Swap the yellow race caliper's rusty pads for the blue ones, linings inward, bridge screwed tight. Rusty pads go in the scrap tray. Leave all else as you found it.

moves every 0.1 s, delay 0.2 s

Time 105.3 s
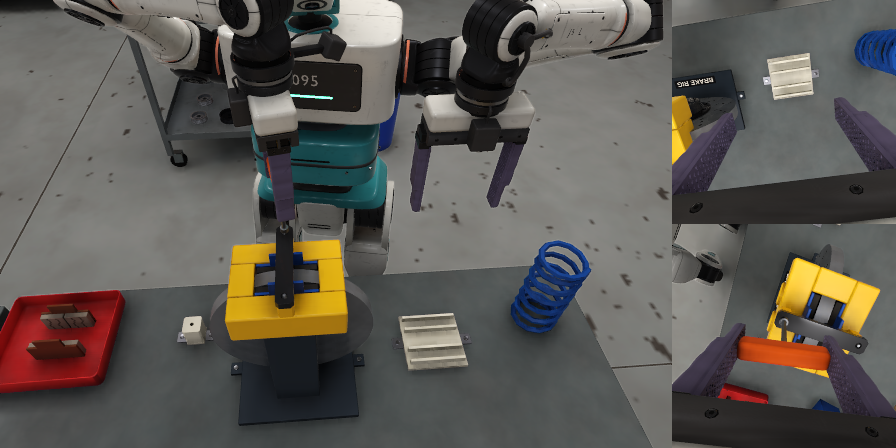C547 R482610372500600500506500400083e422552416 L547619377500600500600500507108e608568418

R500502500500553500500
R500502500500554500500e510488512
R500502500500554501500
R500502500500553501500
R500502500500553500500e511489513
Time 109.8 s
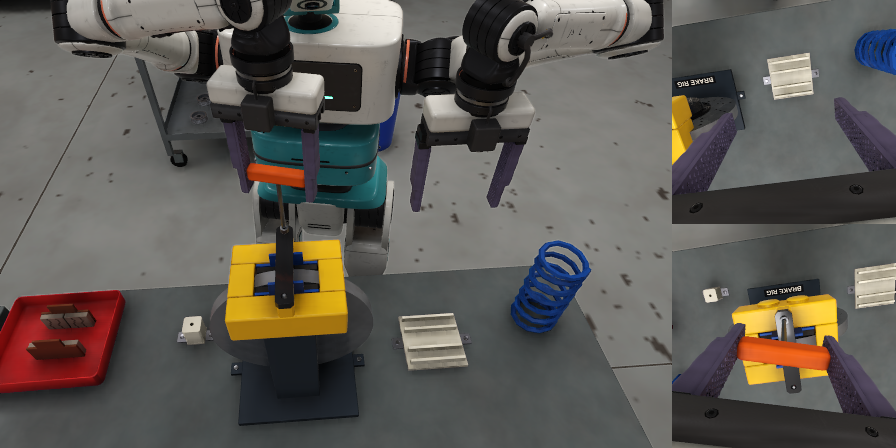C547 R482608372500600500600500499083e419563407 L547619377500600500600500507108e608568418

R500499500500471500500
R500502500500484500500
R500505500
R500505500
R500504500500500500500
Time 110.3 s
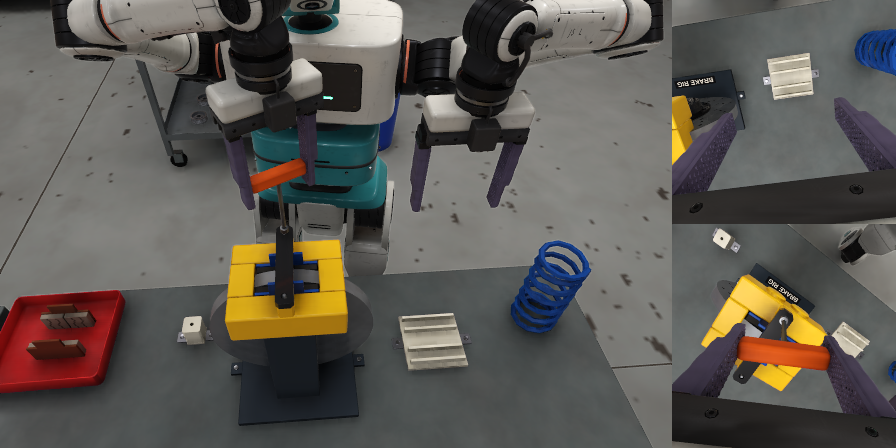C547 R482609372500600500584499554083e419564407 L547619377500600500600500507108e608568418

R500503500
hold
hold
R500502500500511500500e500495503
R500502500500525500500
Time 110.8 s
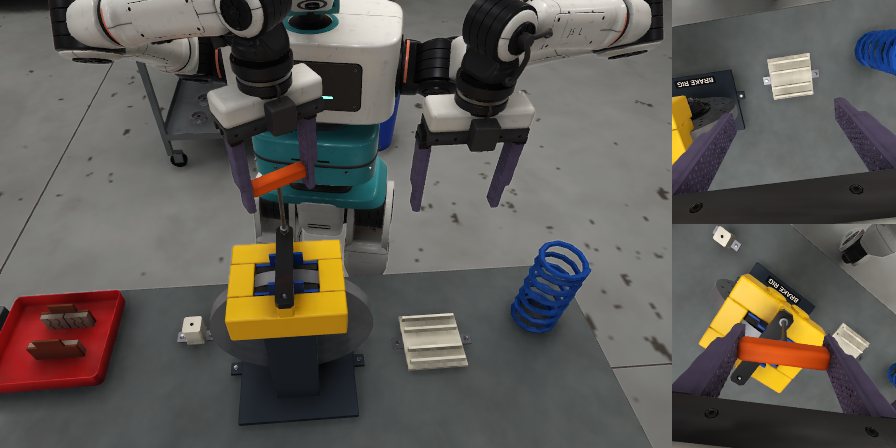C547 R482610372501600500584499554083e419564407 L547619377500600500600500507108e608568418

R500502500500538500500
R500502500500548500500
R500502500500553500500e503488508
R500502500501554500500
R500502499501554500500
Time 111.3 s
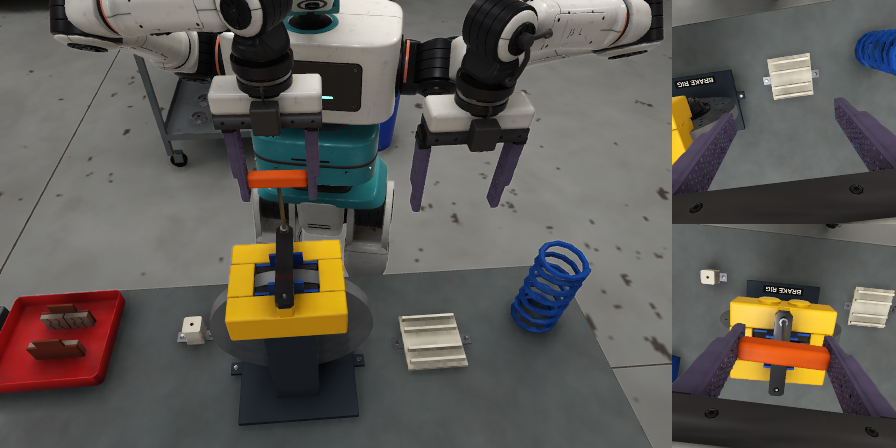C547 R482610372501600499598499482083e419559410 L547619377500600500600500507108e608568418

R500502500500554500500e505487509
R500502500500554501500
R500502500500554501500
R500502500500554500500e506488511
R499502500500554500500
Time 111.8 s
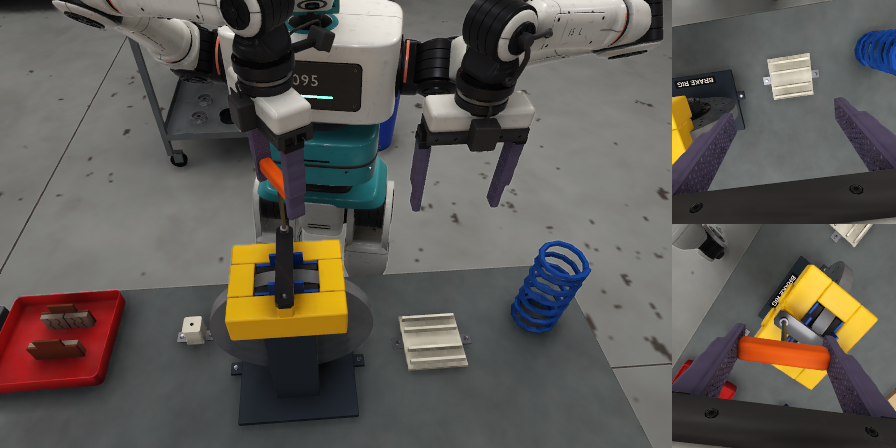C547 R482610372500600500536500407083e421553415 L547619377500600500600500507108e608568418

R500502500500554500500
R500502500500553501500e509488511
R500502500500553500500
R499502500500554500500
R500502500500554500500e513489513
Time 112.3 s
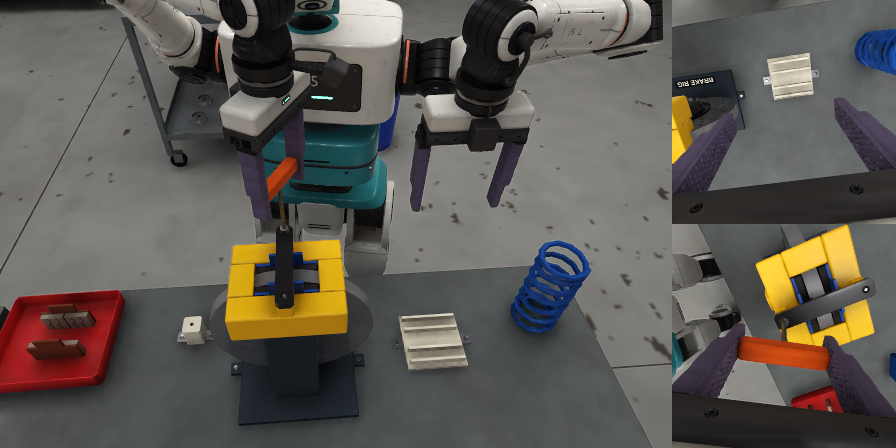C547 R482610372500600500439500421083e425547421 L547619377500600500600500507108e608568418

R500502500500553501500
R500502500500553501500
R500502500500554500500e503497502
R499502500500554500500e498501498
R499502500500553500500e499500499
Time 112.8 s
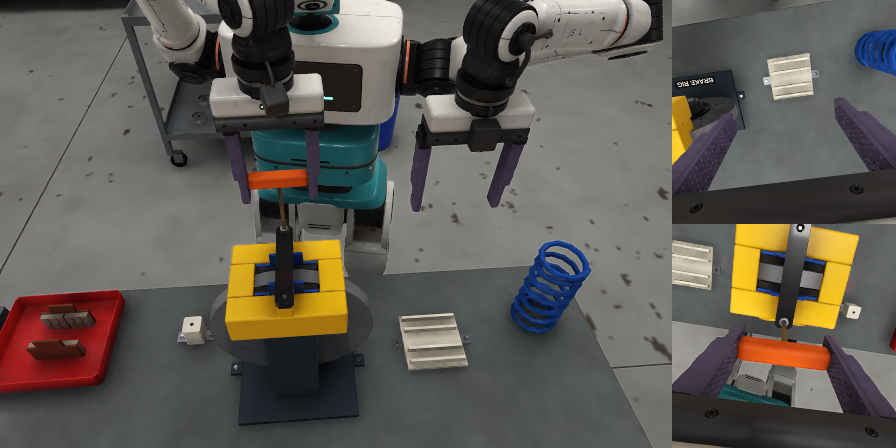C547 R482610372500600500401500512083e430543426 L547619377500600500600500507108e608568418

R500502500501553500500e500500499
R500502500501554500500e500500499
R500502500500554500500e501500500
R500502501500551500500e500500501
R500502500500542500500
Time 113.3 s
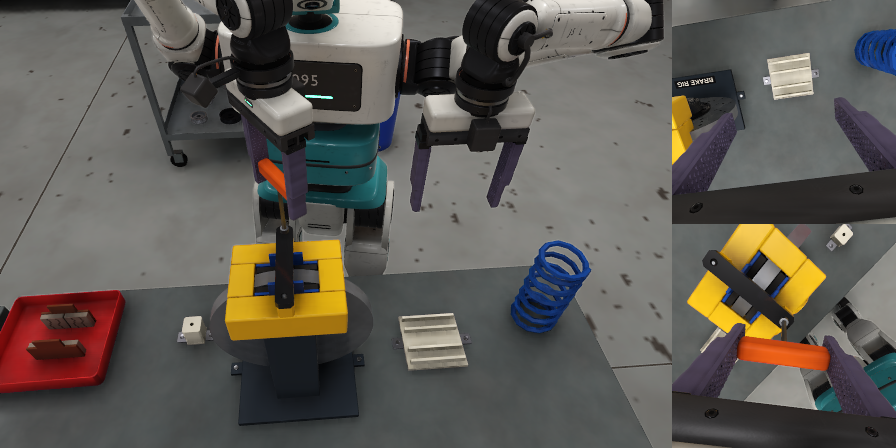C547 R482610372500600500458500591083e430542426 L547619377500600500600500507108e608568418

R500502500501530500500e502499501
R500500500500511500500e496503495
R500498500500496500500
R500496500
R500495500500496500500
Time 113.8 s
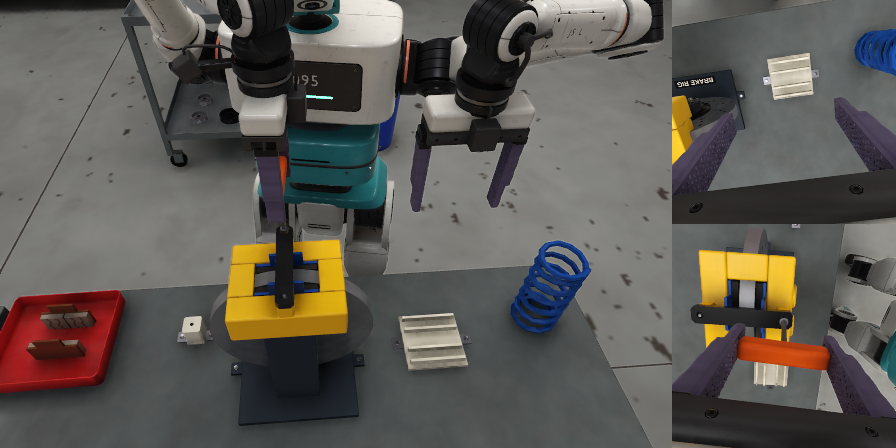C547 R482610372500600500497500600083e429543425 L547619377500600500600500507108e608568418

R500496500500488500500
R500498500500477500500
R500500500500464500500
R500500500500453500500
R500500500500449500500
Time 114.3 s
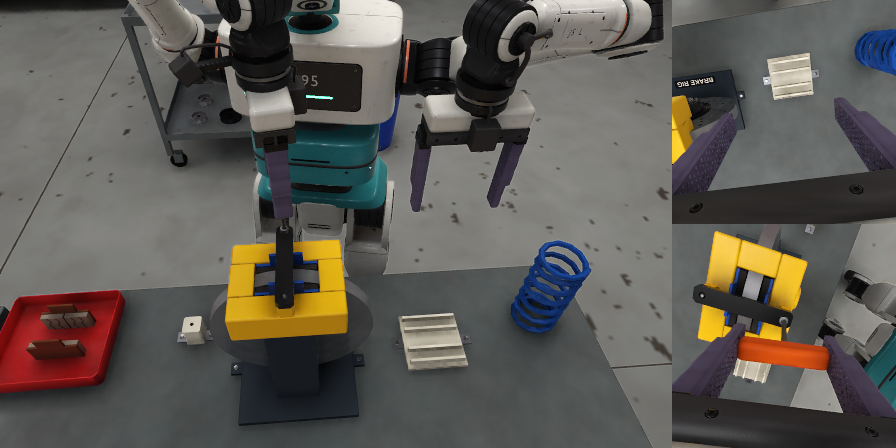C547 R482609372500600500462500593083e427545423 L547619377500600500600500507108e608568418

R500500500500448500500e495507492
R500500500500448500500
R500500500499448500500
R500500500500448500500
R500500500500448500500
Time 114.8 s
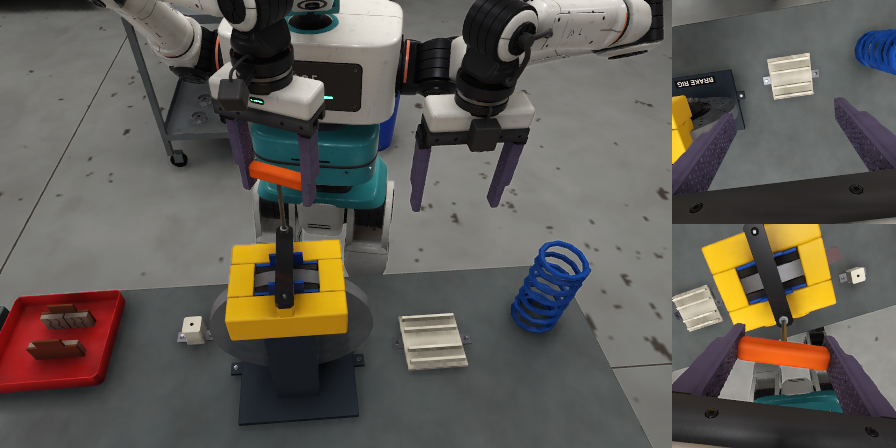C547 R482609372500600500402500518083e423550417 L547619377500600500600500507108e608568418

R500500500500448500500e497509492
R500500500500448500500
R500500500500448500500
R500500500500448500500
R500500500500448500500
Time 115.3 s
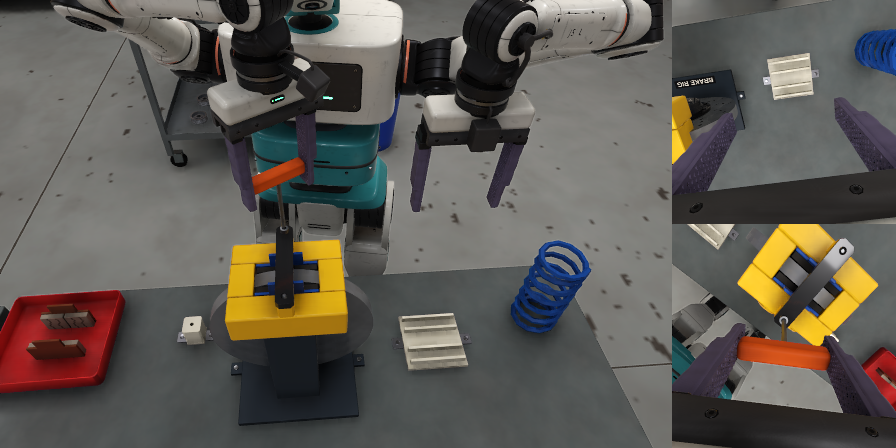C547 R482609372500600500432500427083e420556412 L547619377500600500600500507108e608568418

R500500500500448500500
R501500500500448500500e500508494
R500500500500448500500
R500500500500448500500e500503497
R500500500500448501500e500500500
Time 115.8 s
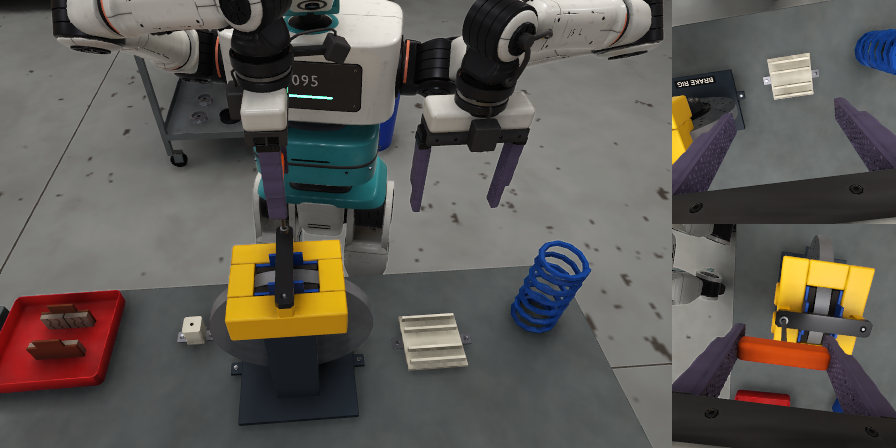C547 R482608372500600500526500403083e419562408 L547619377500600500600500507108e608568418

R500500501500448501500e501499501
R500500501500448500500e500500501
R500500500500448500500e499502499
R500500500500448500500e500500500
R500500500500448500500e500500500
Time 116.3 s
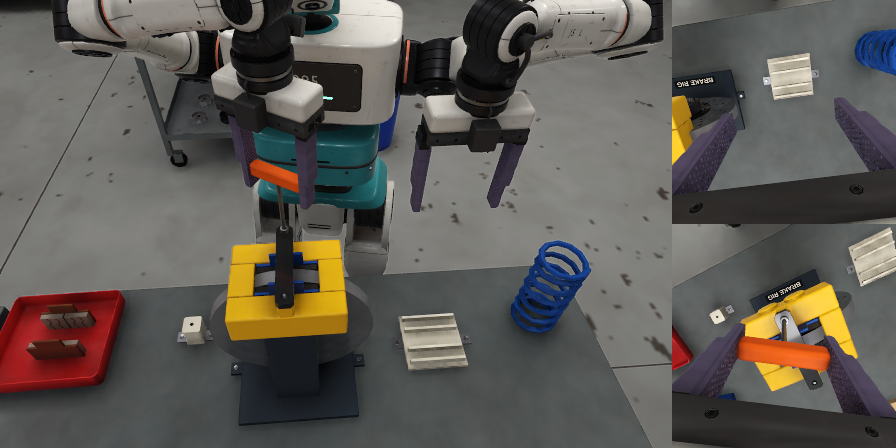C547 R482609372500600500595500470083e419563407 L547619377500600500600500507108e608568418

R500499500500449500500e500498501
R500500500500459500500
R500500500500471500500
R500503500500484500500
R500504500
